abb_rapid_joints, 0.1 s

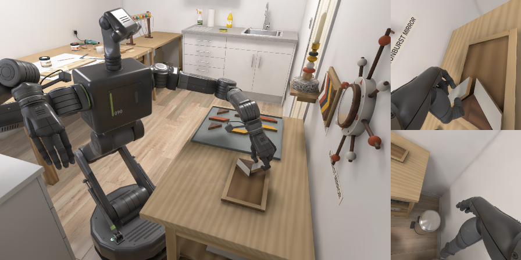R joints 126 88 -73 132 -84 97 -136, 333 -341 257, 0 0 -100, 100 0 0, 96, tips 15 -12 123, 21 106 124, 4 106 125, -13 107 122, -28 104 102. L joints 82 46 -72 86 60 -64 19, 633 250 44, 4 14 -99, -94 34 1, 13, tips 17 -27 107, 17 -66 108, 6 -45 63, -10 -42 56, -22 -42 51. Torso joints 213. Base. Camera 964 -464 663, -59 61 -53, 71 71 2
T_ROB_R: MoveAbsJ [125.8,88.3,-73.2,132.3,-84.3,96.7,-135.8], vmax, fine, tool0;
T_ROB_R: g_MoveTo 96.0;
T_ROB_R: Set_thumb [15.0,-12.0,123.1];
T_ROB_R: Set_index [21.1,105.6,124.2];
T_ROB_R: Set_middle [4.0,106.3,125.3];
T_ROB_R: Set_ring [-12.5,106.7,121.6];
T_ROB_R: Set_little [-28.1,104.4,102.2];
T_ROB_L: MoveAbsJ [82.0,45.6,-72.0,85.9,59.9,-63.8,18.9], vmax, fine, tool0;
T_ROB_L: g_MoveTo 13.1;
T_ROB_L: Set_thumb [17.2,-27.1,106.6];
T_ROB_L: Set_index [17.4,-65.5,108.2];
T_ROB_L: Set_middle [6.3,-44.9,63.1];
T_ROB_L: Set_ring [-9.9,-42.3,56.2];
T_ROB_L: Set_little [-21.9,-41.6,51.1];
Set_torso [213.2];
Set_base [0.0,0.0,0.0];

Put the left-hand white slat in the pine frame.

T_ROB_R: MoveAbsJ [125.8,88.3,-73.1,132.3,-84.2,96.7,-135.8], vmax, fine, tool0;
T_ROB_L: MoveAbsJ [82.7,44.1,-74.0,85.3,58.2,-63.4,22.8], vmax, fine, tool0;
T_ROB_L: g_MoveTo 0.0;
T_ROB_L: Set_thumb [17.0,-30.4,104.4];
T_ROB_L: Set_index [18.4,-59.2,105.7];
T_ROB_L: Set_ring [-10.2,-41.7,56.6];
T_ROB_L: Set_little [-21.6,-41.5,51.0];
Set_base [-0.1,-0.3,0.0];
